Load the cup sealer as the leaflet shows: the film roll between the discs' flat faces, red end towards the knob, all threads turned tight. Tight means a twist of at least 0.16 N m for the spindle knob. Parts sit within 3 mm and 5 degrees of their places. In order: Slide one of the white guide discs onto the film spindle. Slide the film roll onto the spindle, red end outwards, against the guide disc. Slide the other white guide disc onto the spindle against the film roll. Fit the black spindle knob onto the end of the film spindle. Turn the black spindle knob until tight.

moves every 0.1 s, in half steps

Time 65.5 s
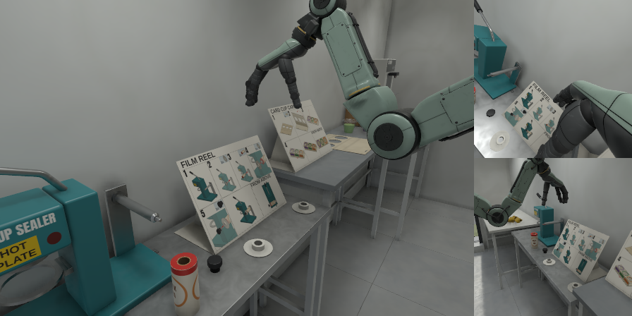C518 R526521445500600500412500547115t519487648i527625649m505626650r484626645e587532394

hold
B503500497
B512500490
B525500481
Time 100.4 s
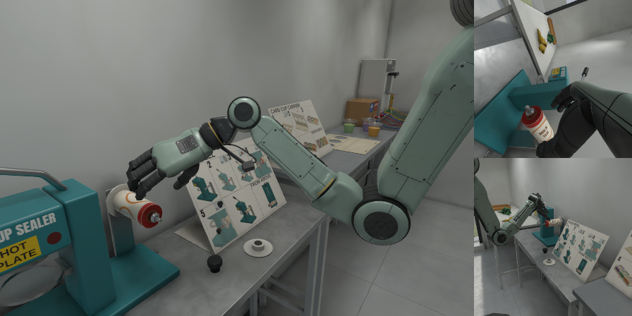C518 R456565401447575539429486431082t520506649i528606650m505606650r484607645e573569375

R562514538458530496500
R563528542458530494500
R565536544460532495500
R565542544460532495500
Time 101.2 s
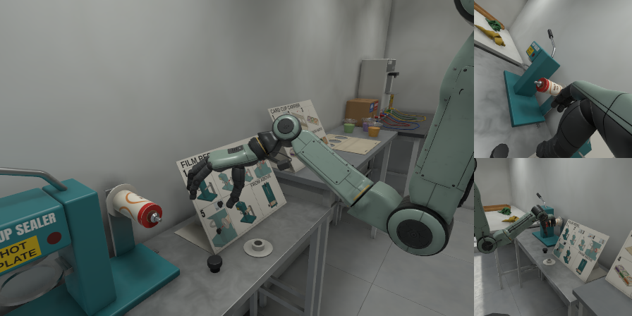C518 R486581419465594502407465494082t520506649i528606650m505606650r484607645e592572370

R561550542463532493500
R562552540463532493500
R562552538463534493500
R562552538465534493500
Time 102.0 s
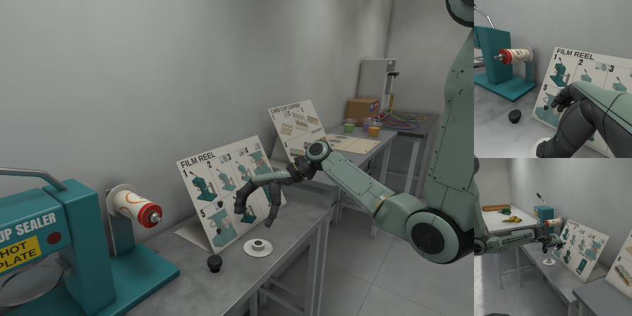C518 R515604435464586465418488556082t520506649i528606650m505606650r484607645e598573364

R544546524475526493500
R528536513482516497500
R513522504492508497500
hold
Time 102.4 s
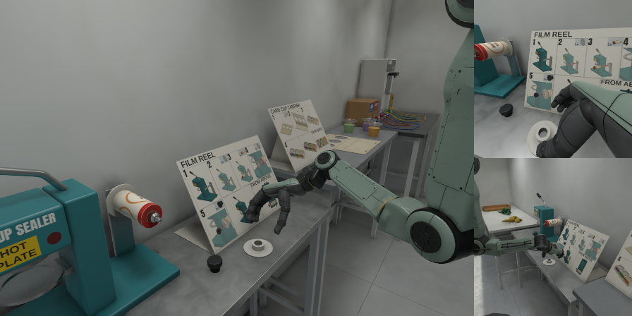C518 R522612438461581457427500568082t520506649i528606650m505606650r484607645e599573364

hold
hold
hold
Rt500498500i499503500m500494499r500498500
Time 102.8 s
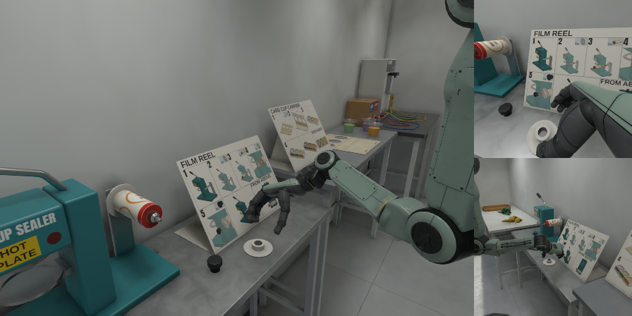C518 R522612438461582458427500568082t520506649i528606650m505606650r484607645e599573364

Rt500492501i497509501m500474489r500481496
Rt500486500i494515499m501452464r501456478
Rt500485499i493514498m502456447r502447451
Rt500490498i495509498m502476455r503465445
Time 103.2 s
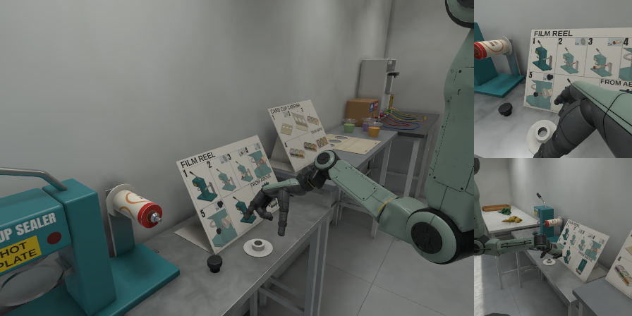C518 R522612438461582458427500568079t520492649i522621650m506559614r485562621e599573364

Rm501494477r502486463
Rm501499493
Rm500500498r500499493
hold
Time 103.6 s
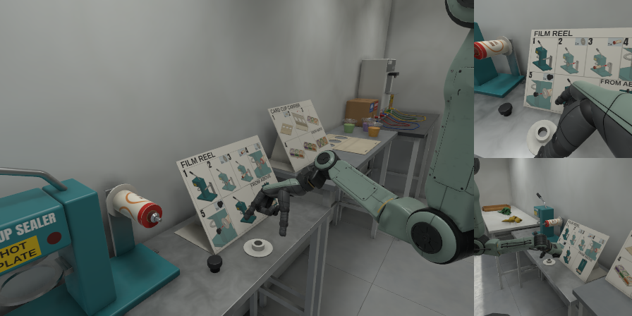C518 R522612438461582458427500568082t519487647i520623649m508553590r487548582e599573364

Rm500500499
hold
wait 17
R495518493t500507501i500497501
R488534488t500511501i500493501
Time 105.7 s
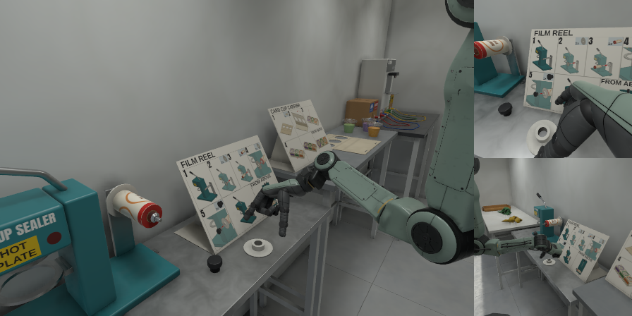C518 R521614438461582458427500568080t520489648i520623649m508553590r486548580e599573364

R486540485t500513501i500491501
R486538487500500502500t500512500i500490500
R490534488t500511500i500490500
R492528490t500511500i500490500
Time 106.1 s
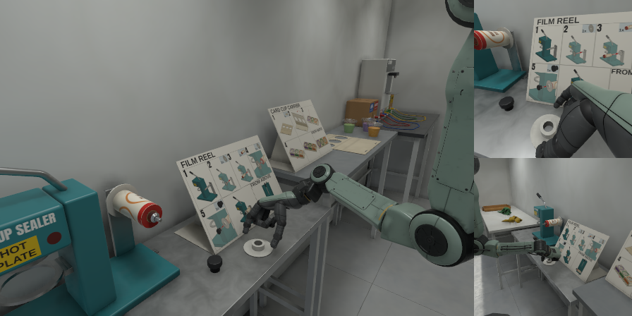C518 R518622434461582458426500568057t520505649i520609650m508553590r486548580e599573362

R493522493t500511500i500490500
R495516495t500511500i500490500
Rt500510500i500490500
Rt500508500i500489500
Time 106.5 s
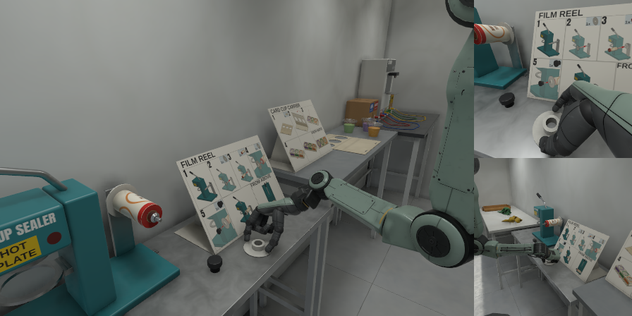C518 R517626433461582458426500568039t520517649i520598650m508553590r486548580e599573362

R500500500t500502500i500497500r500500499
Rt500511498i501488498m500500497r500501497
Rt500499500i500497500m500499500r500501500
Rt500502500i500497500m500500501r500500501
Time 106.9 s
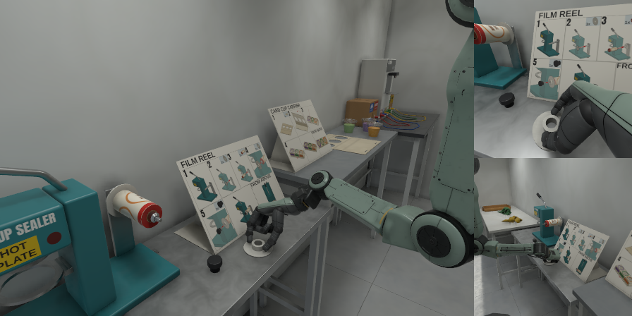C518 R517626433461582458426499568023t520527648i520586649m508552588r486549578e600573362

R500500500498500498500t500502501i499498501
Rt500508500i500493500
Rt500510500i501490500
Rt500511500i501494500
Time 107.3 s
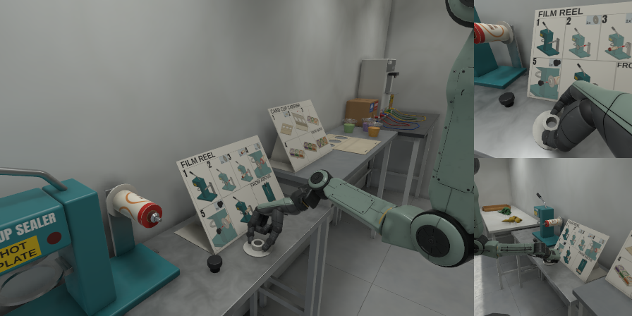C518 R517626433462582457426501568020t520529649i520583650m508552590r486548580e599573362

Rt500505499i501492498m500500499r500500499
R500500500500502500500t501512497i502485496m500499496r500500496
Rt501517495i503479494
Ri502481495m500500496r500500496
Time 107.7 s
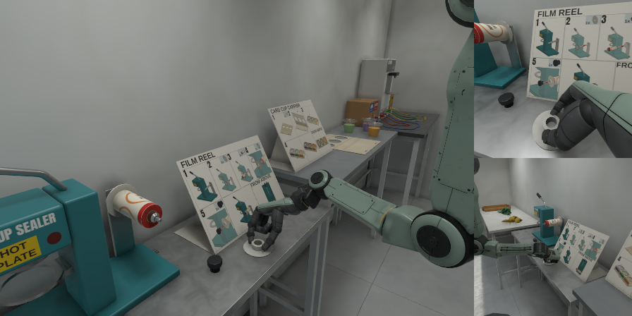C518 R517626433461582458427501568017t520530649i521581650m508552587r486548577e599573362

R498496500t502520494i503479494m500500496r500500497
R500492500m500500496r500500497
R500486500t501520495m500500496r500501497
R500480500m500500496r500501497
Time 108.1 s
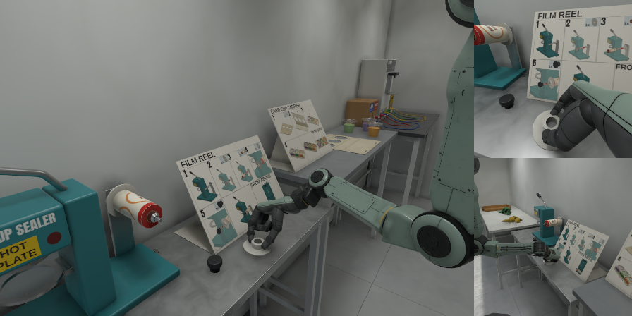C518 R517624433461582458427501568017t520530648i520581650m508552582r486549573e600573362

R500476498
R500474500500498500500m500500496r500501497
R500478500
R500482500
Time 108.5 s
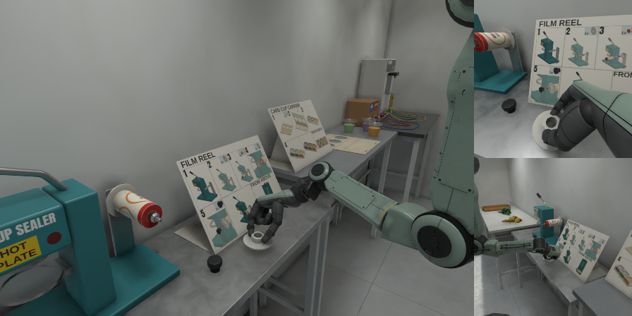C518 R517619433461582458427501568017t520530649i520581650m508552577r486550569e600573362

Rm500502499r500501498
hold
hold
R489492492508494501500
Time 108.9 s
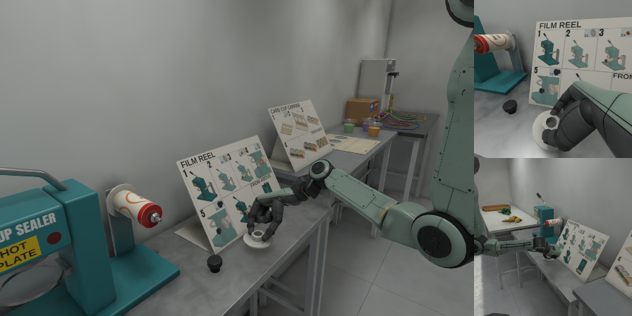C518 R517618433461582457427501568018t520530649i520581650m508554576r486551568e600573362

R477482480518486503500
R467474468528480503500
R459470460536474505500
R455468459537472507500
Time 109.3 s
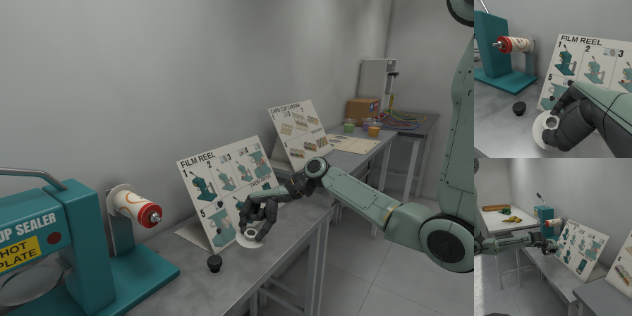C518 R510613427465589470417486554018t520530649i520581650m508554576r486551567e602573359

R455468459537472507500
R455468459535470507500
R455468459535470507500
R455468459537470507500
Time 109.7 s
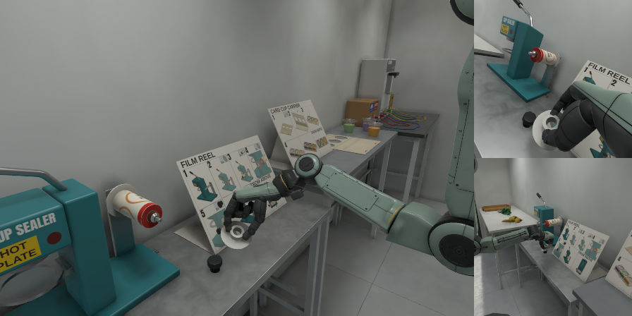C518 R500606419466593488409470528018t520530649i520581650m508554576r486551567e604572357

R455468457537470507500
R457468456535472507500
R459470456535472507500
R462472454537472509500
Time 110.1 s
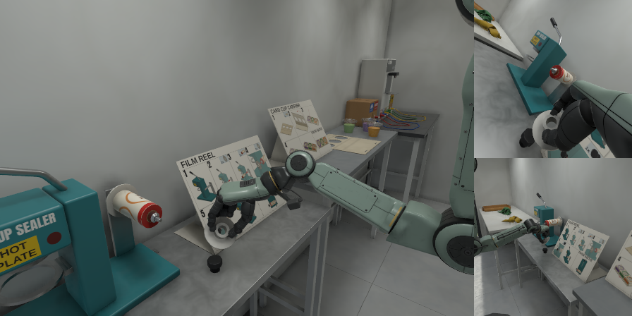C518 R490599410463593508407463497018t520530649i520581650m508554576r486551567e606572358

R462470454539472509500
R464470453537472509500
R466470453537474509500
R468472453539474509500
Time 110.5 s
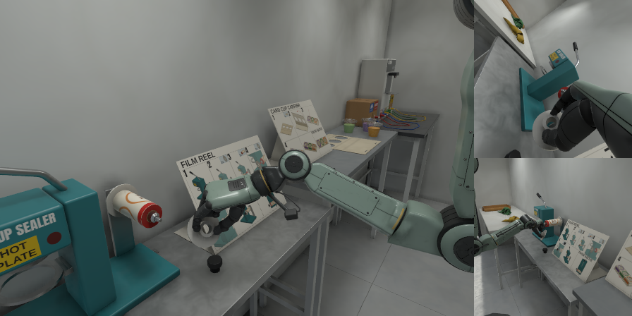C518 R483593401455586524412462470018t520530649i520581650m508554576r486551567e607572360

R470474452539474511500
R470474452538474513500
R468476453539476511500t502520495r500501500
R461476460539476511500
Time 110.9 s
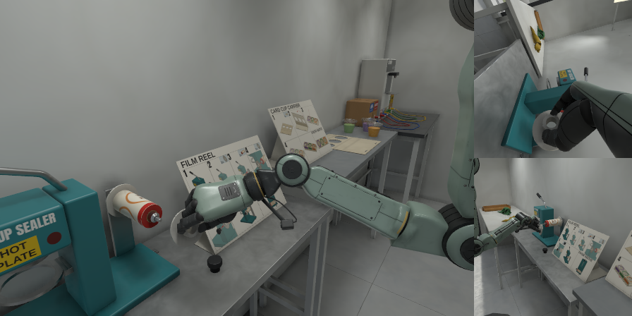C518 R474585390441570540425471440018t520530649i520581650m508554576r486551567e607572361

R453476467537478511500
R454482483527484507500
R464488497516490503500
R479494502506494501500
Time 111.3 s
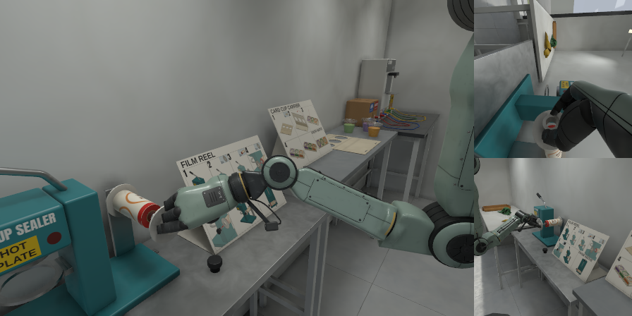C518 R464581386432557546435482426018t520530649i520581650m508554576r486552567e601573363

hold
hold
hold
R493502507502500502500
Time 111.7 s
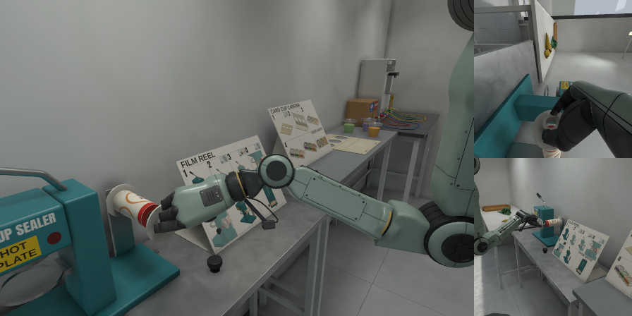C518 R463580386431556546436482425018t520530649i520581650m508554576r486552567e600573364

R485504514
R483502515
R485500516
R485500516
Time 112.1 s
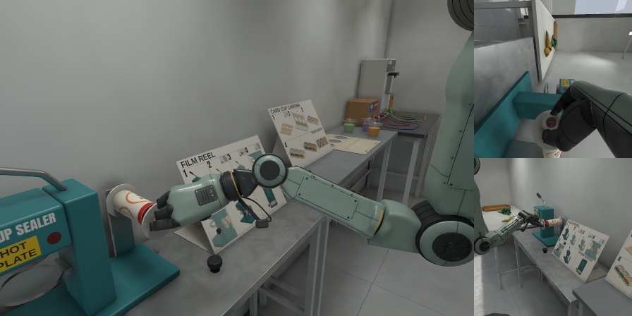C518 R460581389431555546436482425018t520530649i520581650m508554576r486552567e597573365

R483500515
R483500513
R483500513
R485498514
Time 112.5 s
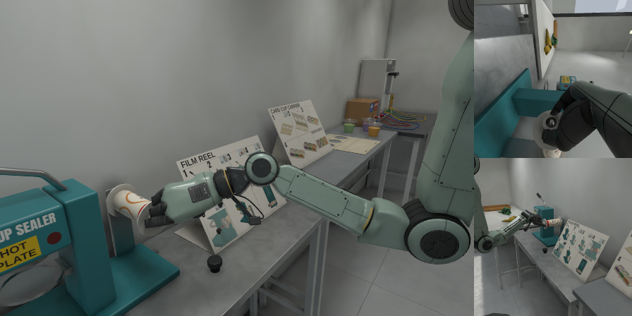C518 R456581392431555546436482425018t520530649i520581650m508554576r486552567e592573366

R488500512
R493500507
Ri503481495
hold
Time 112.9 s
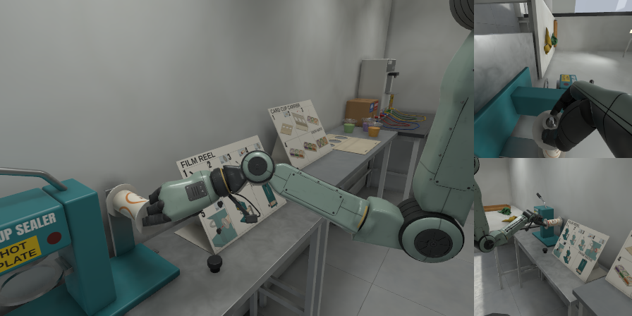C518 R455581394431556546436482425018t521530649i521581650m508554576r486552567e591572367

hold
R498500502t501510498i501490498
R500500500t499500500i499500500
Rt500499500
Ri500501500
Rt500499500
Ri500501500
Rt500495500i499505500m500500501r500500501
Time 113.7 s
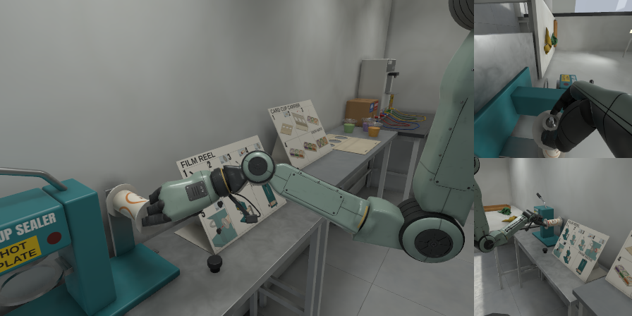C518 R455581394431555546436482425022t520527649i521583650m508554576r486552567e591573367

Rt500493500i499510500m500499506r500498505
Rt500490500i499515499m500498509r500499506
R502500498t499492500i499516499m500498509r500499506
R514496488i499512499m500500507r500499506
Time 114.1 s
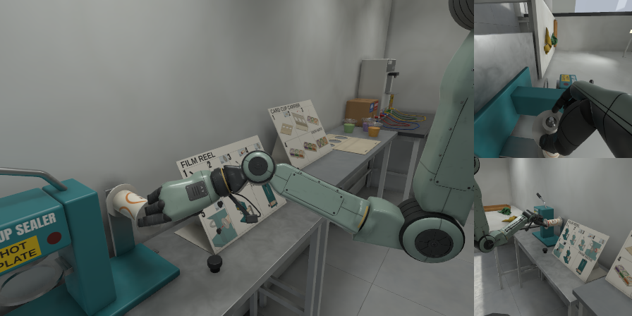C518 R455581394431555546436482425035t520519649i520594650m508552583r486551573e591573367

R533492476498500500500i500502500r500498505
R550496471493502495500i500496501m500501503r500498504
R560504474488504488500i500495501
R551524497480506478500t500501500m500500501
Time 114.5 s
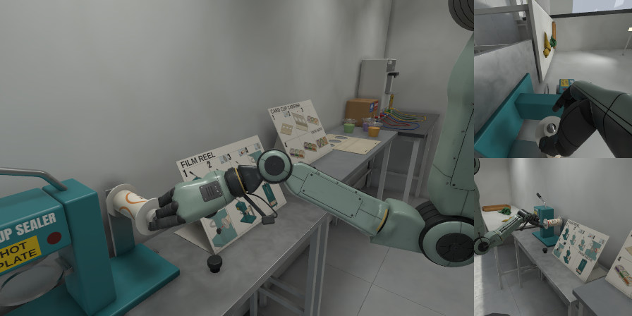C518 R465580388434561544434482427040t519516649i519597650m508553589r486548579e600573364

R536542523471510470500i500498500r500500501
R526546537467514468500
R523546543467516468500
R522542545469516468500
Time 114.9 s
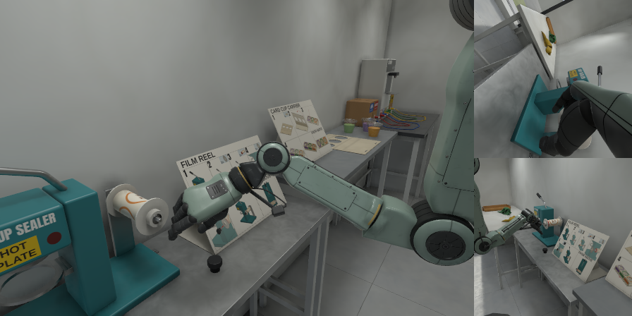C518 R473591394454583533423482438039t519517649i519596650m508553590r486548580e595573365

R522540545470516466500
R522540545470516466500
R522540545472516466500
R525540543471518468500
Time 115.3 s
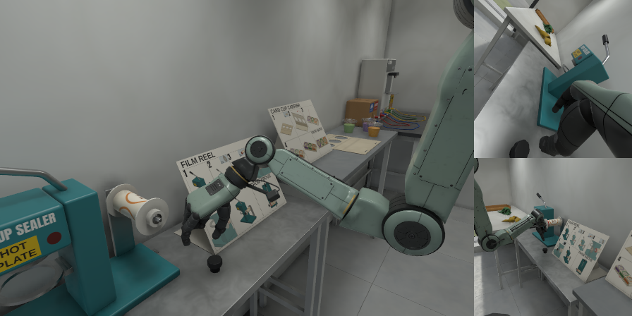C518 R479601404480597515413490452038t519517649i519596650m508553590r486548580e586572372

R525540539473518471500
R521536528480512476500
R513530517489508484500
R506518509495504493500
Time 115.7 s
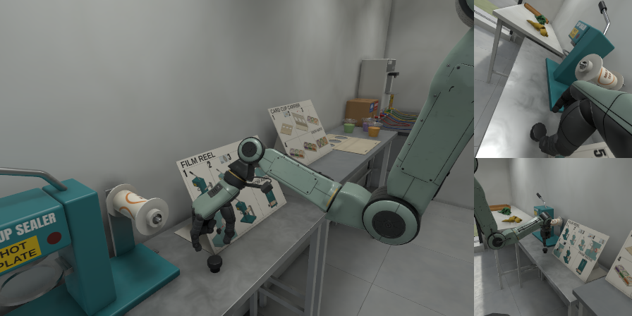C518 R485609410499600500407499462038t519517649i519596650m508553590r486548580e580570377

R502506502
hold
hold
R500516500
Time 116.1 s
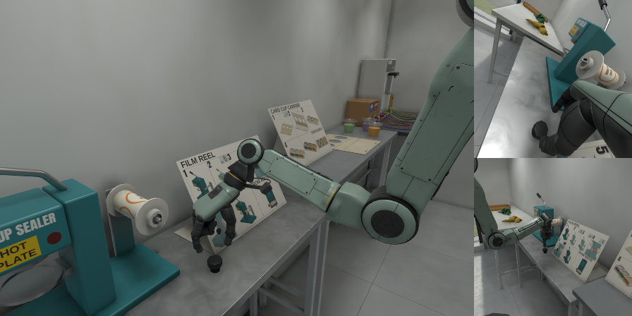C518 R485610410500600500407500462038t519517649i519596650m508553590r486548580e580570377

R500532500
R500536500
R500534500t500501500i500498500
R502532498t500499500i500499500
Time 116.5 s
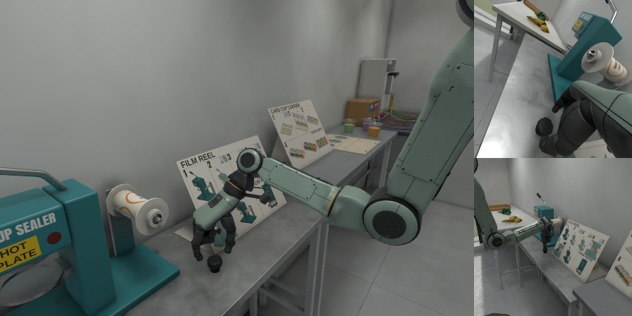C518 R485618410500600500407500462038t519517649i519595650m508553590r486548580e581570377

R500526500t501505500i501495500m500500499r500500499
R500520500t500501500i500498500m500499500r500501500
R500516500t500504500i500496500r500501500
Rt500505500i500494500r500500501
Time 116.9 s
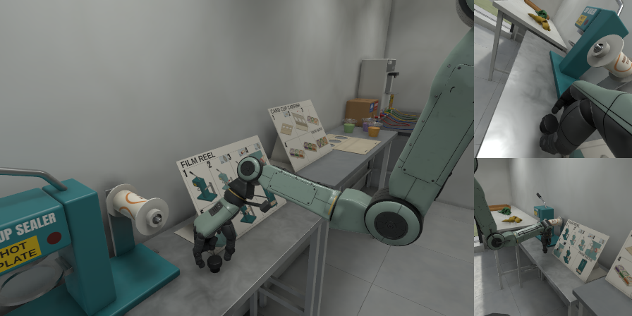C518 R485622410500600500407500462034t519519649i520592650m508552589r486549579e581571377

Rt500509500i500491500
R500500500t500511500i501490500m500501500
Rt500511500i501489500
Rt500500499i500498500
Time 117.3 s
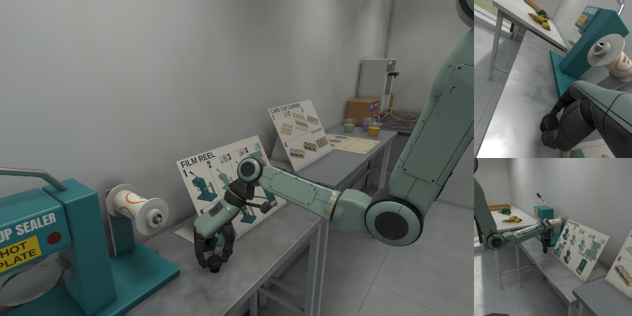C518 R485623410500600500407500462021t519528649i520583651m508552589r486548580e581571376

Rt501506498i501492498m500500498r500500498
Rt501514496i502485495m500499496r500500496
Rt502519496i503483495
Ri502484496m500500496r500500496
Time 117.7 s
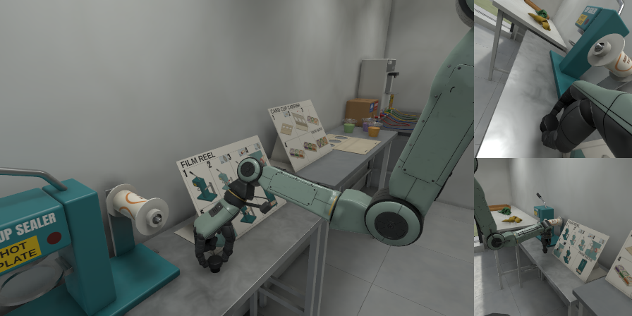C518 R485623410500600500407500462020t519527649i520581650m508552586r486549577e581571376

Rt502519496i502483496m500500496r500500497
R500496500m500500496r500500497
R500492500m500500496r500501497
R500486500
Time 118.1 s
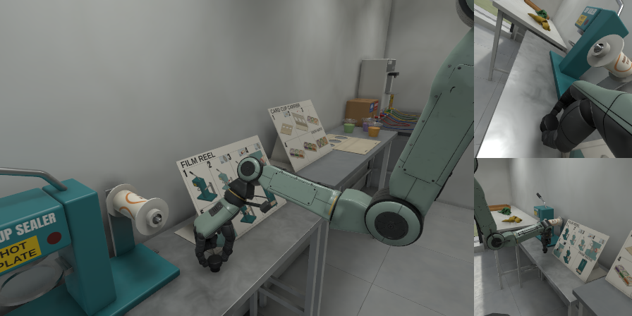C518 R485622410500600500407500462020t519528649i520582650m508552581r486549573e581571376

R500480500m500500496r500501497
R500474500
R500472500500500498500m500501497r500501497
R500476500
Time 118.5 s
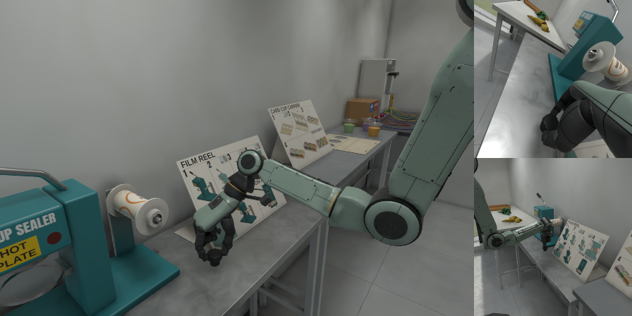C518 R485617410500600500407500462020t519528649i520582650m508552577r486550570e581570377

R500484500
R500492500m500501499r500501498
hold
hold
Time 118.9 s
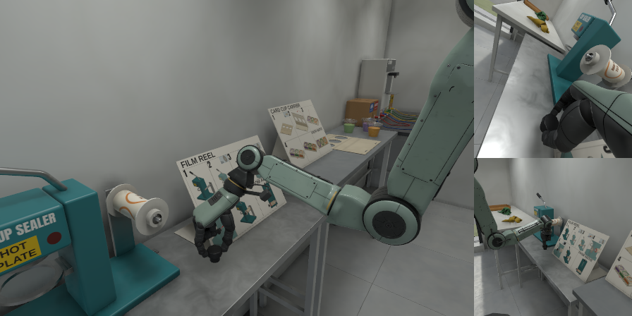C518 R485615410500600500407500462021t519528649i520582650m508554576r486551567e580570377

R491496492504504509500
R482492485511506520500
R476488475515510531500
R471486470517512540500
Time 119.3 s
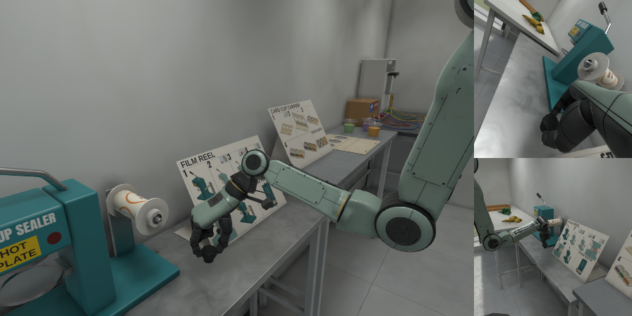C518 R482613408490599506407493465021t519528649i520582650m508554576r486551567e587572372

R469484468519512542500
R469484470519514540500
R471484472517514540500
R474484473517512540500
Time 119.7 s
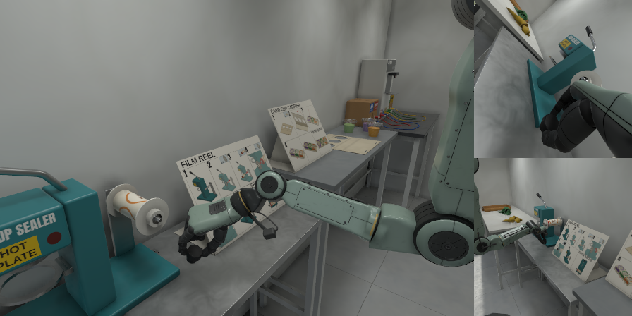C518 R473609401460589523410466473021t519528649i520581650m508554576r486551567e599573364

R476484473517510538500
R476486473516510535500
R478486474516510535500
R482484474516510535500
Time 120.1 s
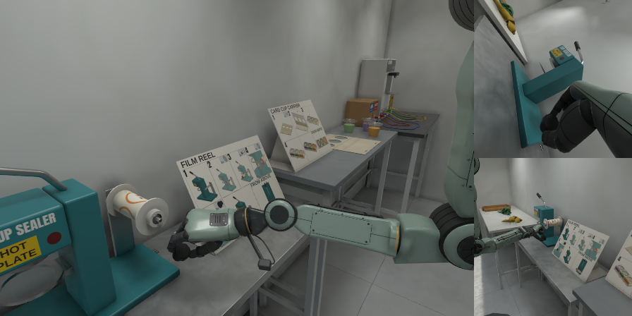C518 R467605396440571537420446474021t519528649i520581650m508554576r486551567e607572361

R487482473516510535500
R491480472516510535500
R496476469516510535500
R502474466516510535500
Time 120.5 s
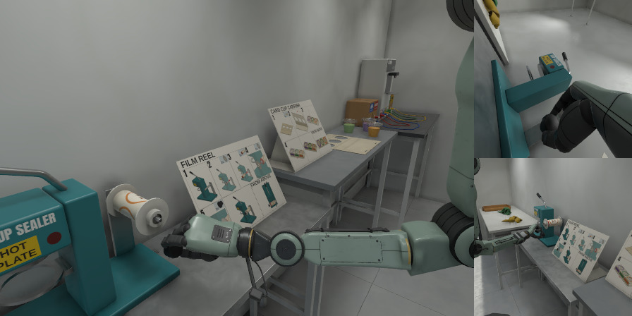C518 R464600391429551548433431473021t519528649i520581650m508554576r486551567e609572362

R512470466516510535500
R518464467516508535500
R515454476517510538500
R505446485517512538500
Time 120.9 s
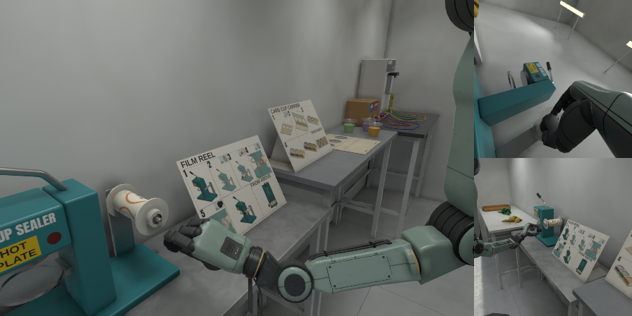C518 R467591384422524558451419468021t519528649i520581650m508554576r486551567e609572364

R492452497515510531500
R482466507511506520500
R486482508504502509500
hold
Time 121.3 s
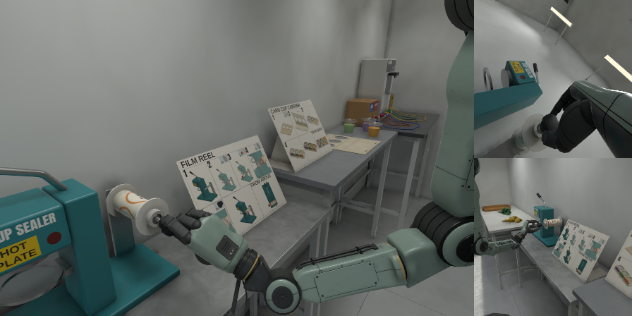C518 R465581384423502564466413463021t519528649i520581650m508554576r486551567e602573364

hold
R495500507t503520495i503482495
R488500512t503521495i503481495
R486500512500502500500
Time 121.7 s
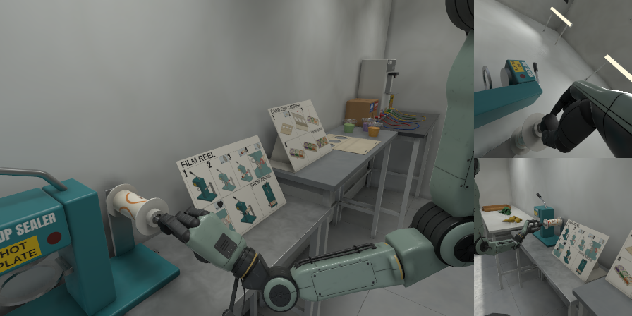C518 R464581386423502564466414463021t520528649i520582650m508554576r486551567e601573364

R488498510
R488498510
R485498514498500502500
R485498514495500505500
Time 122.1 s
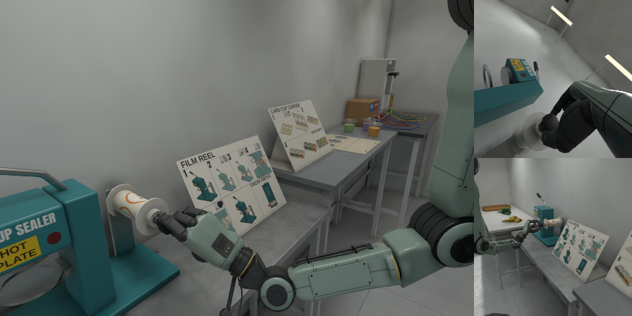C518 R463581386423502564467413463021t520527649i520581650m508554576r486551567e599573364

R486498512488500510500
R486498512466500528500
R487498514444502549500
R487500514430502558500
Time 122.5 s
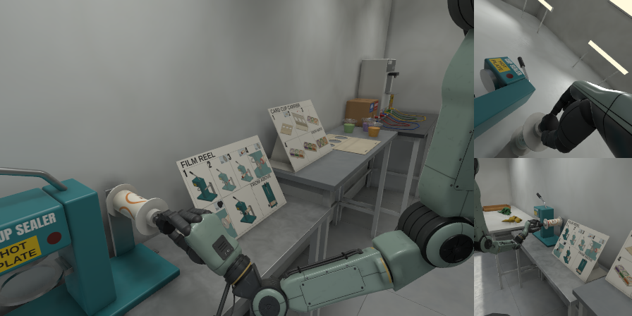C518 R463581386423501563487402486021t520527649i520581650m508554576r486551567e591573364

R485502514426502562500
R487502514426502562500
R488502512426502562500
R497504506424504561500t500520495i503480494
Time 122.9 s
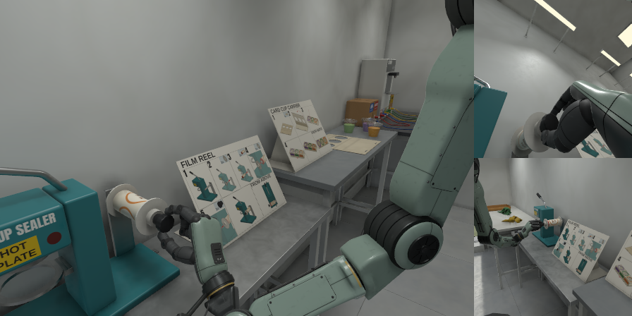C518 R462581388421500562527410534021t521528649i520581650m508554576r486551567e573570359

R497504506424502561500
R497504504424502561500
R497506504424502559500
R497506504424502559500
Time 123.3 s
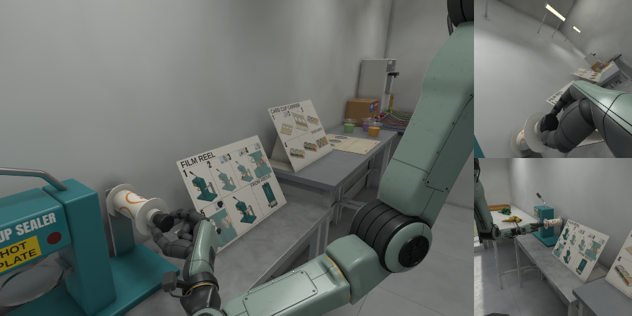C518 R462581388422498562560473575021t520527649i521581650m508554576r486551567e566567354

R498506502424500561500
R496506501424500561500
R496504499424500561500
R496504499424500561500
